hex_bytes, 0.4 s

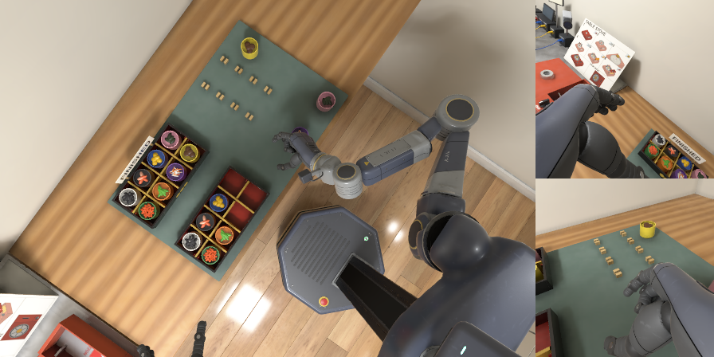R 42 965 120, -61 78 -11, -18 0 98, 40, tips 15 9 125, 15 84 125, 6 43 74, -10 41 65, -21 39 59. L -168 648 -267, -29 60 75, 92 -4 39, 96, tips 15 12 123, 21 -106 124, 4 -106 125, -13 -107 122, -28 -104 102. Camera 1060, 1 100 5, 100 -1 0

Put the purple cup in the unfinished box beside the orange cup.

5109D067F7F880280A946800800800800800800800800800800800800800800800801804800800800800000800800800800800800800800800800800800800800800
